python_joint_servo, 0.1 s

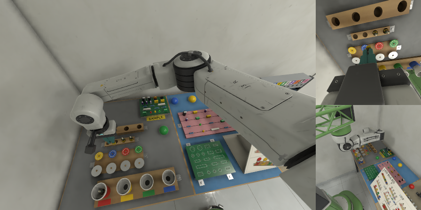R joints 19 80 -103 81 -98 75 -91, 799 216 117, 1 1 -100, -41 -91 -1, 5. Torso joints 540. Base. Camera 506 152 617, 53 -35 -77, -55 -83 0
arm.servo_j([0.332, 1.397, -1.800, 1.422, -1.716, 1.312, -1.592])
arm.gripper.move(0.005)
torso.move(0.540)
base.move(0.000, 0.000, 0.000)

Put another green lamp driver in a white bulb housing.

arm.servo_j([0.354, 1.421, -1.797, 1.602, -1.725, 1.350, -1.439])
arm.gripper.move(0.006)
